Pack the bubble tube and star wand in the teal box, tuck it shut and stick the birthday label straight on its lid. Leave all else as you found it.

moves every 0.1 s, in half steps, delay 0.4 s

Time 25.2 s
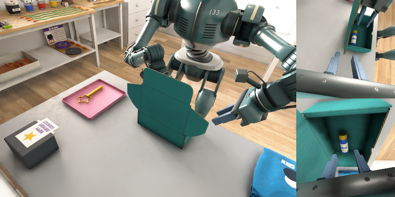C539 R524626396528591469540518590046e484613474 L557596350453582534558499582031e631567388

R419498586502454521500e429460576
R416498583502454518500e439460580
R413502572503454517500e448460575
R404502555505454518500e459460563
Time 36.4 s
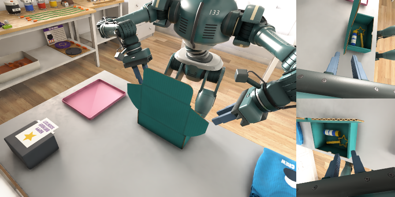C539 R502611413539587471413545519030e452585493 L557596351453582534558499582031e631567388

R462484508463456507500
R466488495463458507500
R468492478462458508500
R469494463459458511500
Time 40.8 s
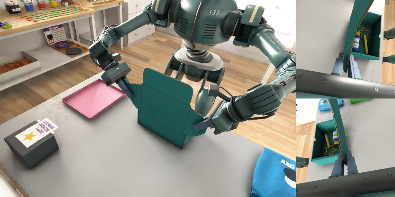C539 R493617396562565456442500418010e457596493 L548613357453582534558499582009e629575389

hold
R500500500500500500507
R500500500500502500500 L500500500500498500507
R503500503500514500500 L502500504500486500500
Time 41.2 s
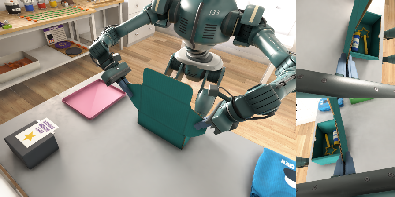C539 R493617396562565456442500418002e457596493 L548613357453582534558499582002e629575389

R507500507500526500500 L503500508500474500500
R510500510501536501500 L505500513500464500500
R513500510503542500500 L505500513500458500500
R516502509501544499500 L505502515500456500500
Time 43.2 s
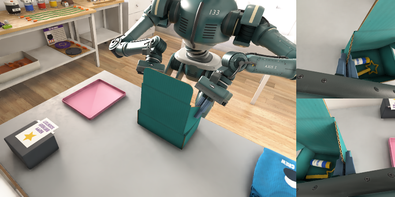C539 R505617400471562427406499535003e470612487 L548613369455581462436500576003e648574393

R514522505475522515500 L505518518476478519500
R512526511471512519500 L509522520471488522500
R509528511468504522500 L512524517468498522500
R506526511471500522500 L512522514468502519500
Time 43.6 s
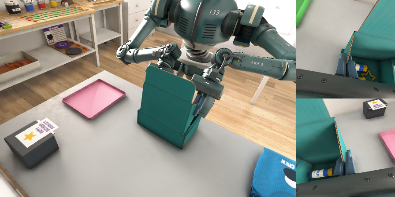C539 R508618400449551430419500559003e480616481 L547614372460572443418499557003e644578392

R505524510476498519500e495508517 L510520512474502516500
R503516506486498512500e496502507 L506512508483502509500
R502510504496500504500e500500503
hold
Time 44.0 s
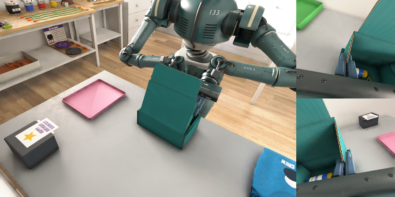C539 R510622402441525424421502562003e481620485 L549618376453550428415497553003e648586396

hold
hold
hold
L500502500500500500527
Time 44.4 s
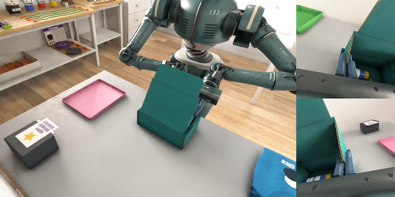C539 R511624403440516422421502561003e481620486 L550619377450543425416497554003e650589397

hold
hold
hold
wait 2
L504490504507500493500
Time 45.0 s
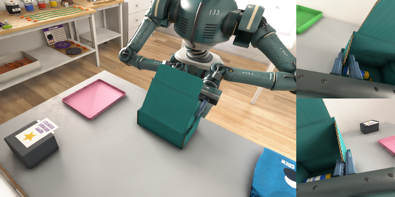C539 R511624403440516421421502561003e481620486 L550620377450542425416497554025e650589397

L512474514521502484500
L518458522530504474500e504442482
L522448529535508469500e498428482
L519440535530514465500e491432483
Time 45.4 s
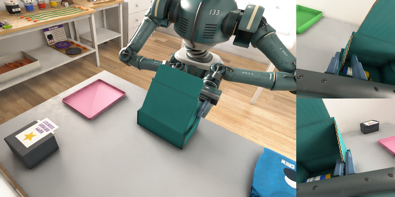C539 R511624403440516421421502561003e481620486 L550619377450545426416497554030e650588397

L514436538522524460500e478436485
L507434539513532457500
L501434537507536460500
L498434537506540462500
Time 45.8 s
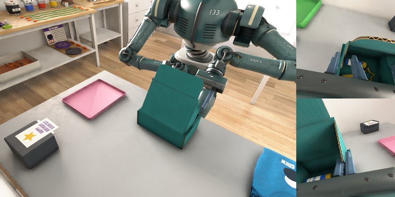C539 R511624403440516421421502561003e481620486 L554609383458569440420502559030e650575394

L498430537506544462500
L497432535505544463500
L494436533506544467500
L485448522508544469507
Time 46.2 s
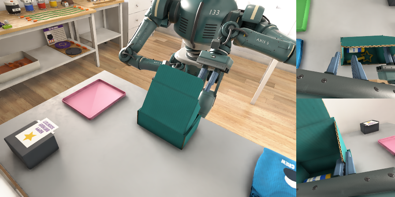C539 R511624403440516421421502561003e481620486 L555595391467583455441519578030e643563391

L471460508509546470500e449460499
L455476493511546471512e439464500
L440484479511550471500e429468502
L434492471512550473510e422478504
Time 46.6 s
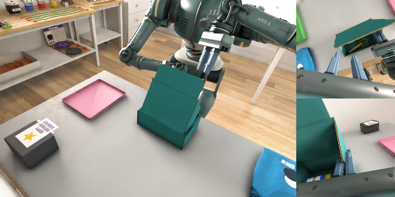C539 R511624403440516421421502561003e481620486 L554581397476592468475526593035e635554390

L435498469514550477500e427480508
L437504465514550480510e424486511
L437508459515552481500e420492515
L444520463515546484505e427498516
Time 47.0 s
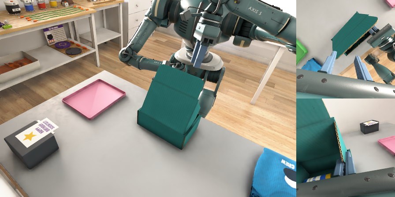C539 R511624403440516422421502561003e481620486 L542577394487598482513519597055e620547390

L457536470512536490500e439510512
L473550480505524494500e463524504
L486564489503512497500e489530497
L496556496
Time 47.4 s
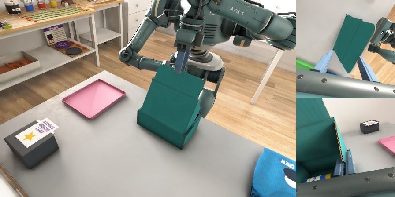C539 R511624403440516422421502561003e481620486 L530579387498600497548504587069e604545392

hold
L500506500
hold
hold
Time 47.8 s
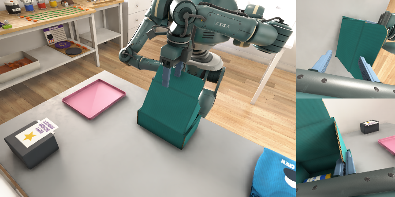C539 R511624403440516422421502561003e481620486 L526590384500600501558499582069e599550393

L509504508501500499500
L516510521
L521518528506502497500
L521524528508502494500
L521532525510500493500
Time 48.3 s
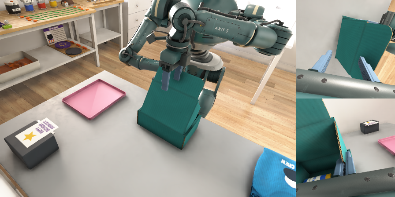C539 R511624403440516422421502561003e481620486 L526591384500600501558499582069e600551392

L519538524511500491500
L515546519511500491500
L510550515511500491500
L506550508510500493500
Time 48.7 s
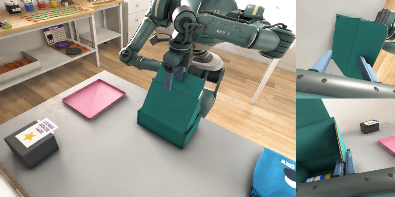C539 R511624403440516421420502561003e481620486 L530595389503600505558495581069e603554391

L503548500507500493497
L497546494500500497500
L494538489493502504497
L495528490486502509500e515504495
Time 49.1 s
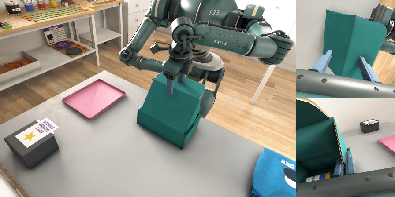C539 R511625403440517421420502561003e481620486 L532603393508599513557485581069e603559390

R499496499500502500527e501500499 L495520490482500513497e521496495
L496514493485500510500
L497510494493500504497
L497502497
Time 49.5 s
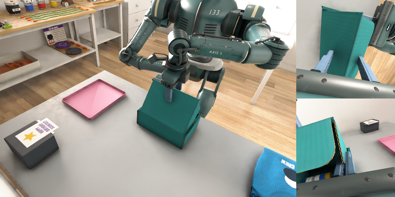C539 R511625403440517422421502561003e481620486 L532610392509599513558485580063e603562390

L499502499499500501497
hold
R502500504 L499502499500500500497
R516496524
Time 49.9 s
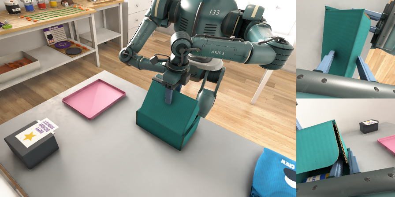C539 R511624403440517422421502561025e481620486 L531612391504600505558494581058e605561390

R527492545503498503500e510518518 L500502500500500500497
R514490560509496511500e504526542
R483490564515494519500e485520563 L501504501500500500497
R446490554522492529500 L503508506493500504500
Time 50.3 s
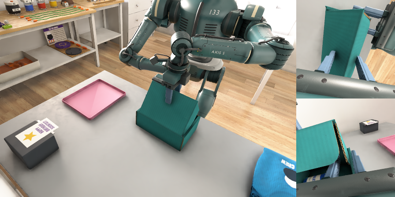C539 R511624404440517422421502562030e481621486 L531612391503600505558494581054e605561390

R416492536528490537500 L507516510485500510500
R424494513522490532500 L509518508485500510500
R462496502512496517500
hold
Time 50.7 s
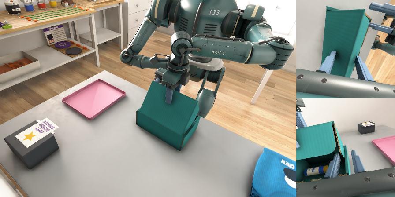C539 R512622416441518421419490558030e478624497 L531612391502600504558495581050e606561390

hold
R500500500500500500500 L500500500500500500500
hold
hold
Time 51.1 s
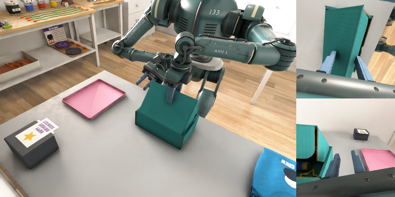C539 R499621419442517421421467551030e469618502 L532614393497600496558505581050e610562389

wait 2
R469498490509496511500 L503510503492500506500
R437494479519492524500 L506520505481500512500
R411492469526490533500 L509528508475500515500
R407492462528488537500 L510530510474500519500
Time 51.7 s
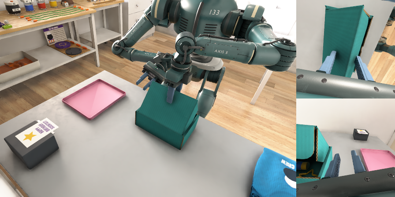C539 R500621419442517421421467551030e469618502 L532614393497600496558505581050e610562389

R404492459528488540500e451432517 L509532511474500519500
R404490459528488540497 L509532511474502519500
R403490457531488540497 L507532510472502518500
R400492455529488542500 L506532508474502519500
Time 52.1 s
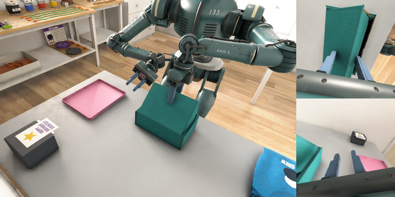C539 R484619413443518420427443539030e459607506 L534618395486597480556524579049e615563388

R398490453529486542500 L504528507476500516500
R398490453529486542500e482452499 L504522507482500513500
R397490452530486544500e484454493 L503514506489500509500
R401492453530486544500e490462488 L501506501
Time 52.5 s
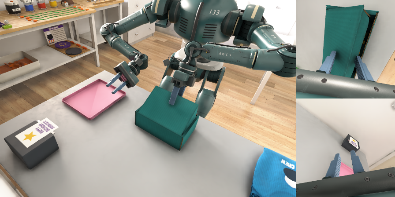C539 R463617404445518419446418519027e452595509 L535624397473588462551547572050e619567388

R411492460527488539500e494468483
R427494467521490531500
R458496480513494518500
hold
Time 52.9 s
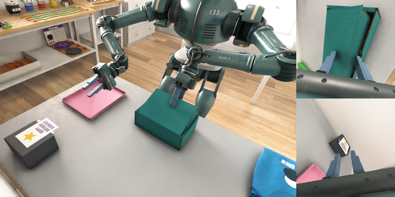C539 R442615394447519417474404495027e448586507 L536626397467582454547557567049e620570388

hold
hold
hold
hold
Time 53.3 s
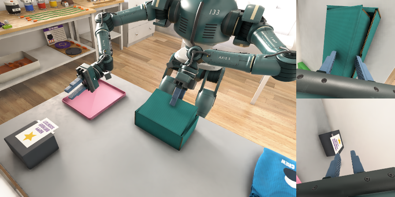C539 R432614389448519417489402484027e448582505 L536626397467582454547557567049e620570388

R501504499
R503504497
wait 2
R500500500
R497502497 L500504500503502497511
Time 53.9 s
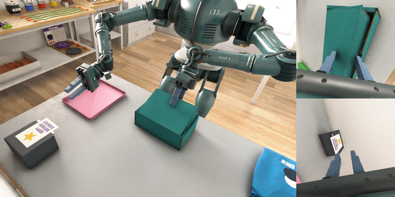C539 R432615389448519417489402484027e448583505 L536626398467582454547557567049e620570388

R490518485 L499504501512500490500
R479538467 L499506501524500481520
R470554453 L496508504533498476500
R466560446 L497510509539498473507
R467554450 L499512510536500476500e476494502
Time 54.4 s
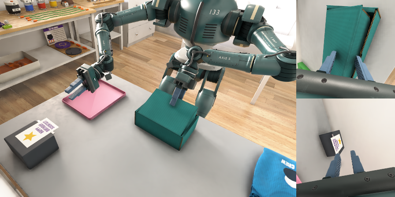C539 R432615388448519417489402484027e449584504 L536626398468583455548555568057e620569388

R473542455 L502518510531500479500
R475528460 L503524508525500485500
R476518464 L502526507519500488500
R479510469e522504460 L502522504511500491500
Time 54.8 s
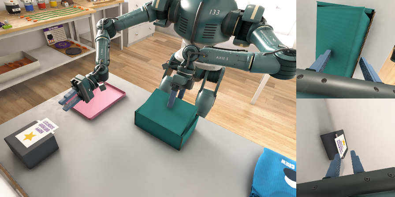C539 R426626378448519417489402484027e454590493 L535627399484596475555530578075e616568388

R484506474e519500466 L502516504507500496500
R490502485 L501510501
hold
hold
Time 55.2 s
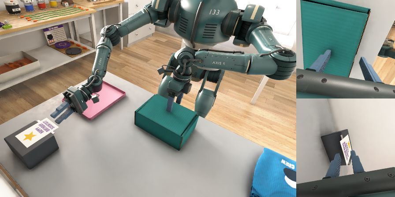C539 R421631370448520417489402484027e460593484 L536632400494599491557511582076e613570389

L501506501503502497500
hold
hold
R500500500500500500495
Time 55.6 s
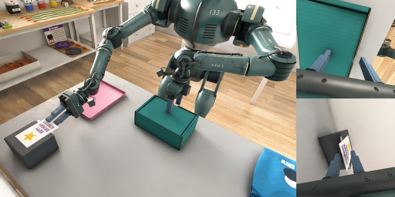C539 R419632368448519417489402484027e461593481 L536633400494599492557510582076e613570389

hold
hold
R500502500500500500495
hold
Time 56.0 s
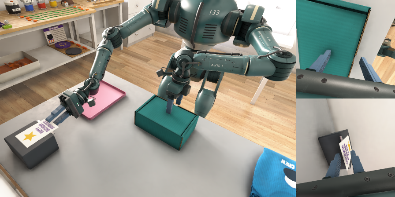C539 R419632368448519417489402484025e461593481 L536633400494600492557510582075e613570389

R500502500500500500495
hold
R499500499500500500497
hold
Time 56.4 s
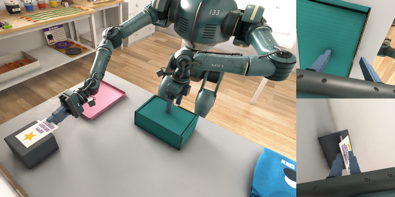C539 R419632368448519417489402484017e461593482 L536633400494600492557510582075e613570389

R501500499500500500497
hold
R500502500499500499497
hold
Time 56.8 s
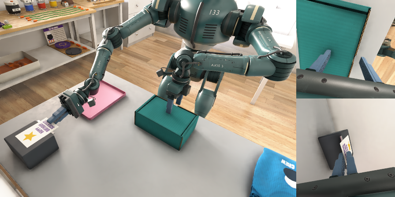C539 R419632368448519417489402484008e461593481 L536633400494600492557510582075e613570389

hold
L501502501
R503500503 L501480501501498499500
R506494508 L504456498501492499495
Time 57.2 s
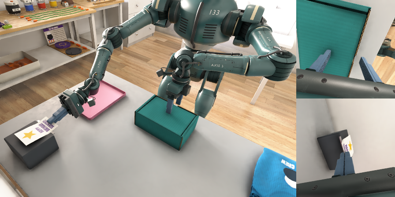C539 R419631368448518417489402485000e461594482 L536633400494600492557510582076e613570389

R510484515 L508444488503480500500
R512474519 L515450478504466501495
R521460528 L520464470504454501495e524478495
R525450535 L525476468504448501495
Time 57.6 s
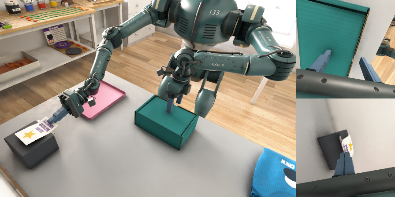C539 R420631368448519417489402485000e461593483 L536629400495600492555509583072e613568388

R526446536 L526482464504444501500
R532446536501500501500 L526482464506442503495
R548452534 L526482464504442501500
R566464529e485476527 L524484465504444501495
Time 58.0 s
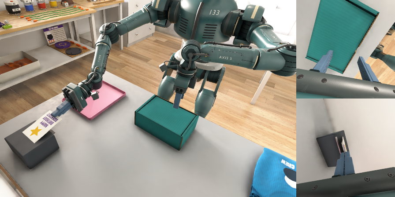C539 R423624374448519417489402485000e455589490 L540621394496600494528507596062e617564388

R588480523 L524484465503442500500
R602492517 L526484464503442500495
R606500513501498499500 L526484464504444498500
R606500513 L524482465504444498495
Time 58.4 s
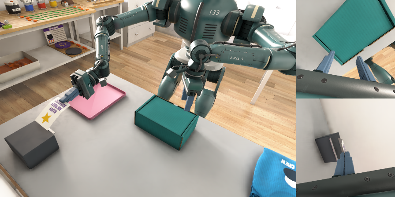C539 R433614381448519417489402484000e450583498 L546617387497600496487503599052e623564388

R602500511 L524482465503444500500e516486501
R602502511 L524484465503444500495
R606500513e523518458 L525486468503448500500
R611502514e527520451 L519488474501458499497
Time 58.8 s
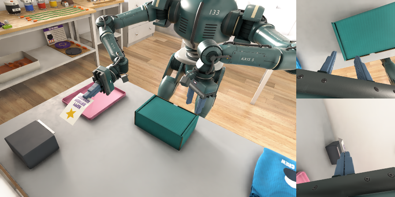C539 R455613385448520417489402484000e451585496 L551613380499600498448501585042e627563388

R614498514 L509492484500474500500
R614500514 L504496496
R609502512503500500500
R604502513 L500500500
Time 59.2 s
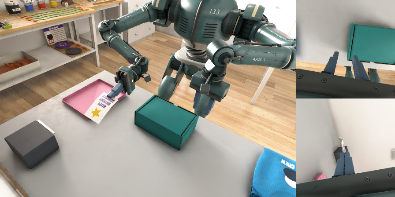C539 R477613388448520417488402484000e456589488 L556610373500600500420500561034e630561388

R601500513e555522445
R602500511e561520445
R606500513e571522446
R608500514e579524448
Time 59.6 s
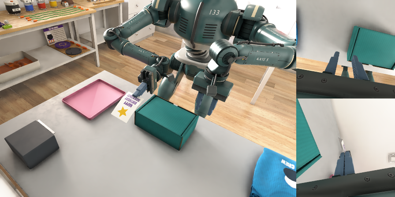C539 R500613391448521417488402483000e466595477 L556610372500600500418500557034e630561388

R598500513e575520455
R584500510
R547500506
R517500502
